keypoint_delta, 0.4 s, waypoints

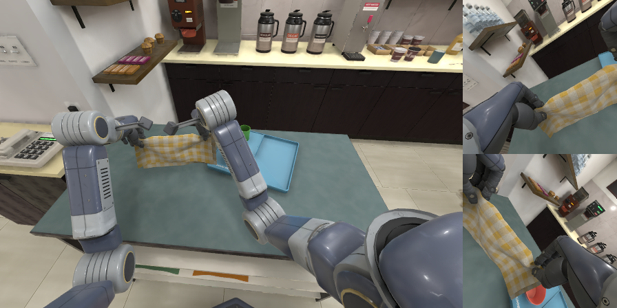R -90 393 481, 1 98 22, -42 -20 89, 0, tips 17 35 123, 21 47 125, 4 42 123, -12 47 122, -27 84 110. L -287 394 442, 1 97 23, 18 22 -96, 0, tips 15 -40 124, 22 -50 126, 3 -46 125, -13 -47 122, -28 -49 109. Base. Head -19 45. Camera 612, 0 71 70, 100 0 0

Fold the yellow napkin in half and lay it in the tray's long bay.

R584494535501498514496496510t504537479i497478487m501494495r500500500l500500500 L599494492501498513496497511t506459476i497523488m502511493r500500500l500500500
